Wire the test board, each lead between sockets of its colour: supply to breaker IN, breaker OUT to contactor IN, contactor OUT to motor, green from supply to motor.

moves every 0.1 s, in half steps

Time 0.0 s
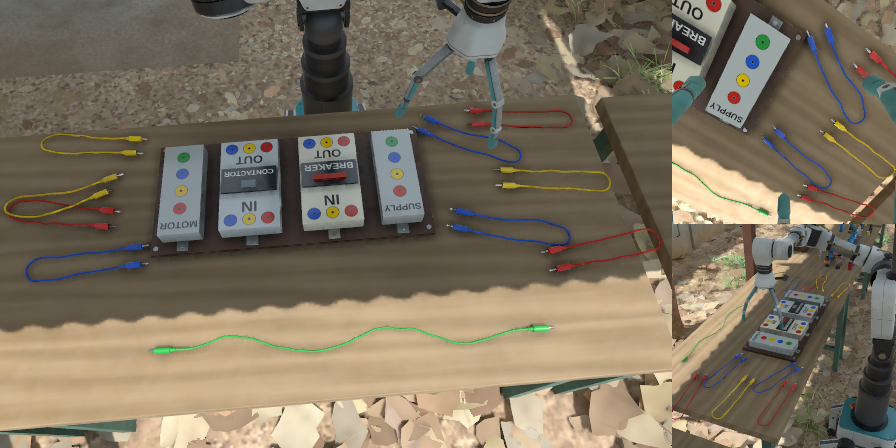C564 R546666390500600500600500509175t500404700i583548700m417548700e455605400

R502498502
R502496502t500506500i495497500m505497500
R502494502t500512500i490494500m510494500
Rt500512500i490494500m510494500
R502494504t500511500i491495500m509495500
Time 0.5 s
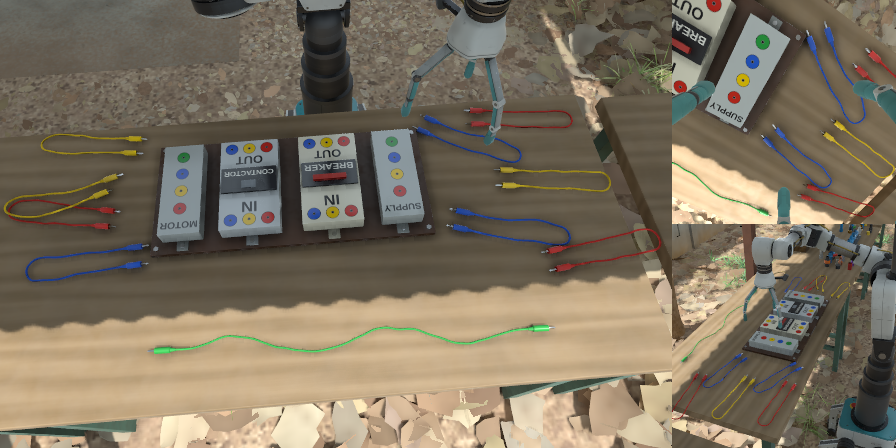C564 R546666390500600500600500509160t500414700i575543700m425543700e456605400

Rt500511500i490495500m510495500
Rt500511500i491495500m509495500
Rt500511500i491495500m509495500
Rt500511500i491494500m509494500
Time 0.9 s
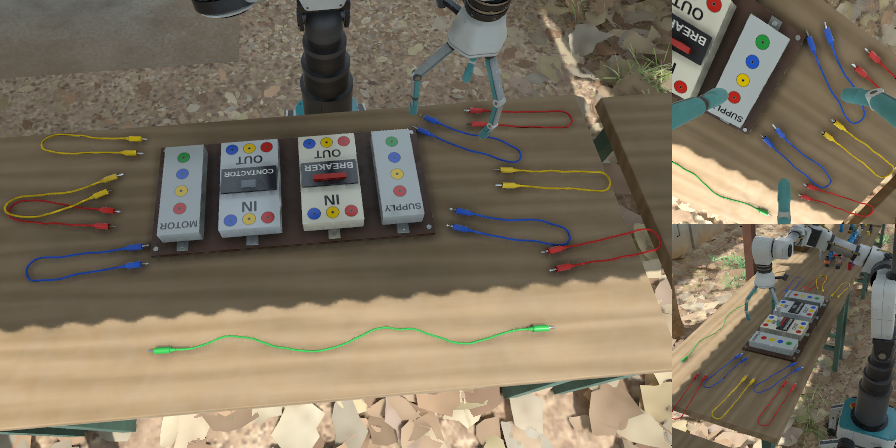C564 R546665390500600500600500509129t500430700i562536700m438536700e456605400

Rt500511500i491494500m509494500
Rt500511500i490494500m510494500
Rt500511500i490495500m510495500
R502498504t500511500i490495500m510495500
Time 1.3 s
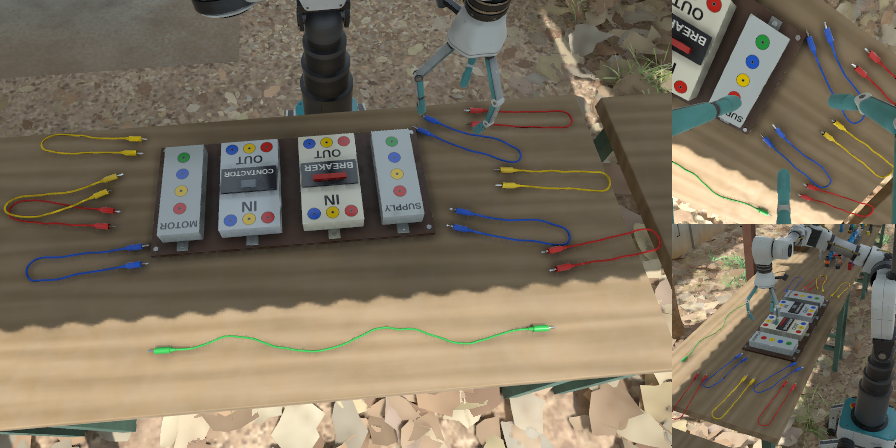C564 R546665390500600500600500509104t500443700i551529700m449529700e456605400

Rt500512500i490494500m510494500
Rt500512500i490494500m510494500
R502496504t500512500i490494500m510494500
Rt500512500i489494500m511494500
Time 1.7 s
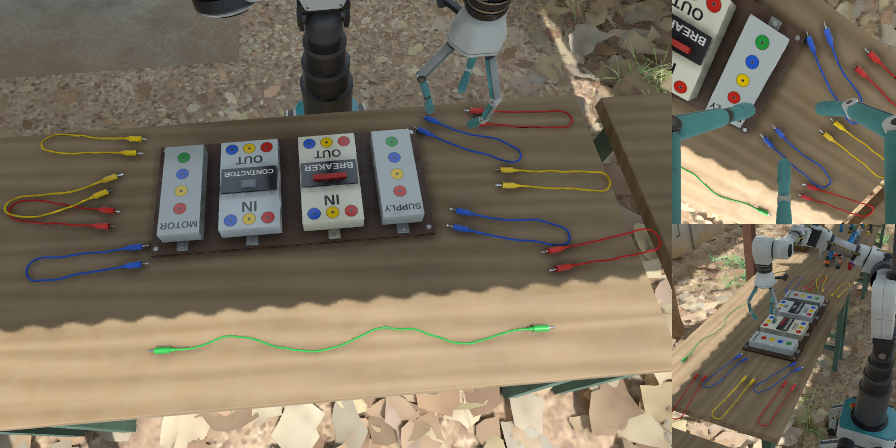C564 R546665390500600500600500509070t500461700i537521700m463521700e456605400

Rt500512500i489494500m511494500
Rt500513500i489494500m511494500
Rt500512500i489494500m511494500
Rt500506500i490494500m510494500 B498504500
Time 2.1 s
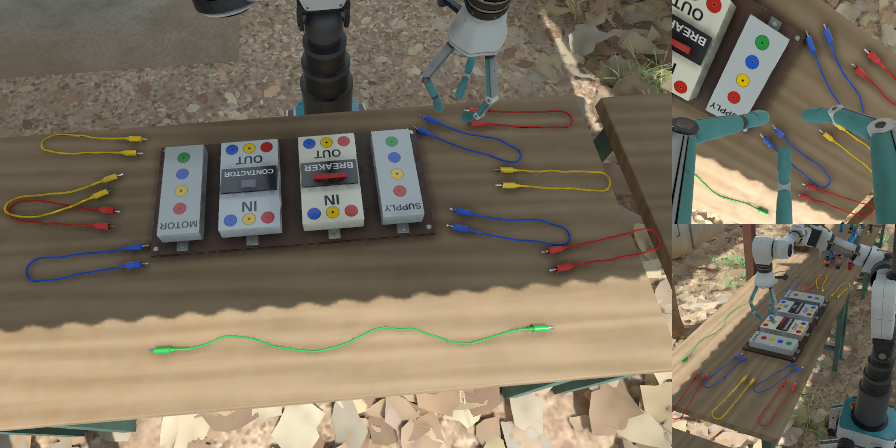C564 R546665390500600500600500509038t500477700i523513700m477513700e456605400

Rt500504500i495497500m505497500 B494514499
Rt500505498i495497498m505497498 B487529497
Rt500501500i499499500m501499500 B482543495
B478551495
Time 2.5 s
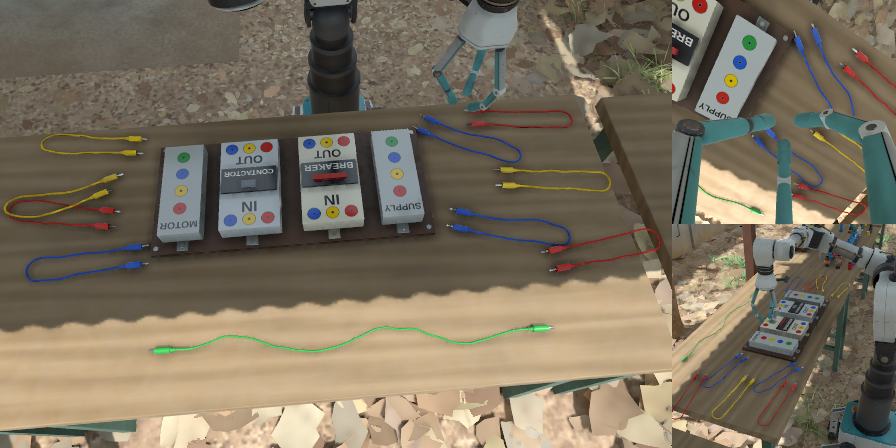C564 R553665395501600500600499508023t500483699i516509699m484509699e466605406

B478552495
B479546496
B484535497
B490520498
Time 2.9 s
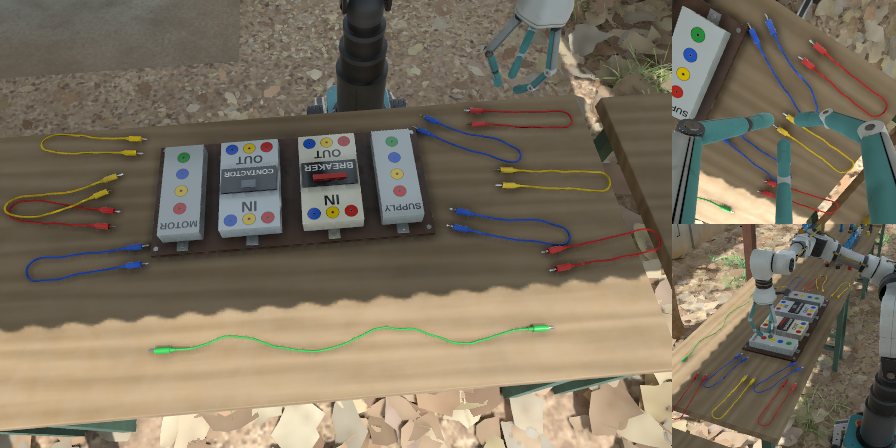C564 R575665405499600500600501507026t500481700i517510700m483510700e483605417

hold
hold
hold
hold
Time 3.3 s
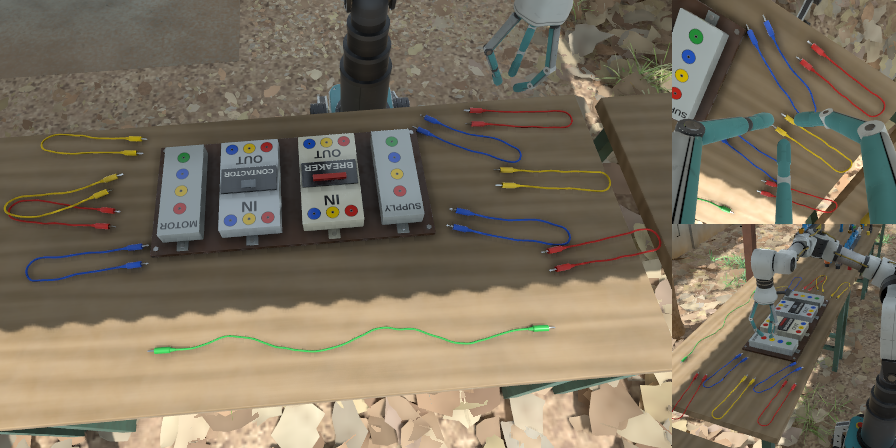C564 R573665405500600500600500507026t500481700i517510700m483510700e481605417

hold
hold
hold
hold
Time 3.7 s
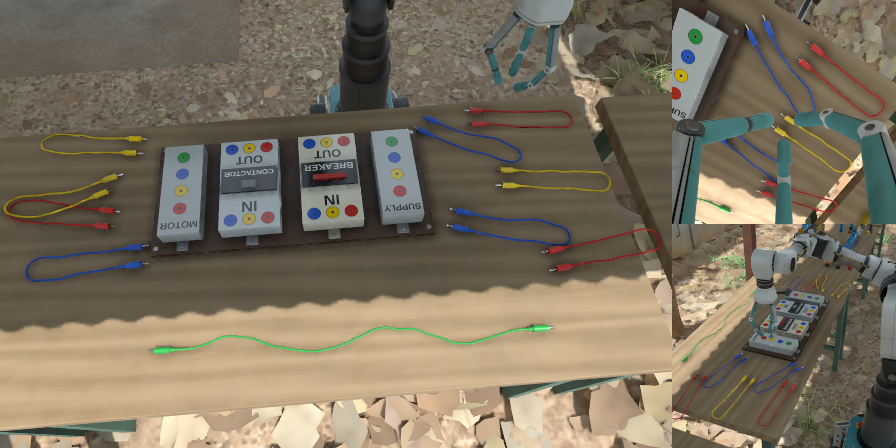C564 R574665405500600500600500507026t500481700i517509700m483510700e484605417

hold
hold
R489520515500526500500
R478544528500552500500
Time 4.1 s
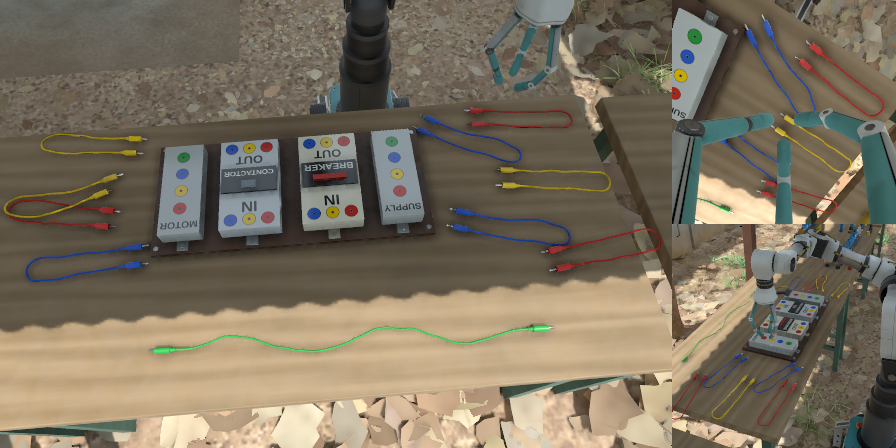C564 R574665406500600500600500505026t500481700i517510700m483510700e483605417

R469562538500582500500
R465570541500600500500e459500493
R465568543500612500500
R467566541500618500500
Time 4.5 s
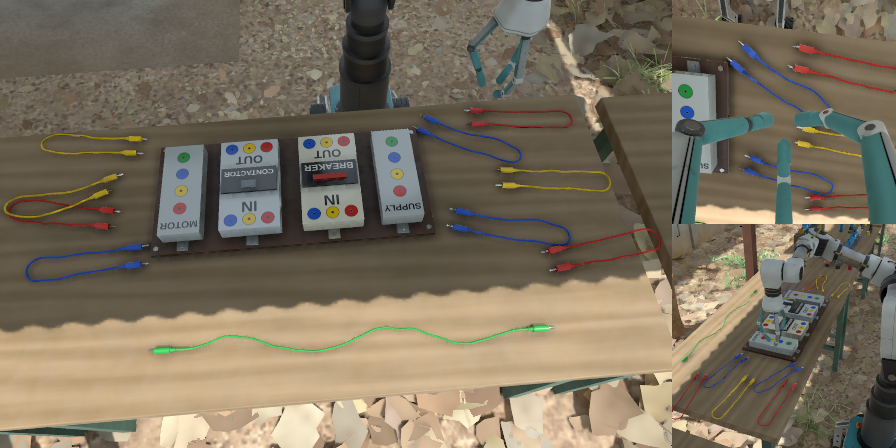C564 R569675411500600500591500460026t500481700i517509700m483510700e477605416

R469564538500622500500
R471562536500622500500e474488502
R471562536502622500500
R473564536502622500500
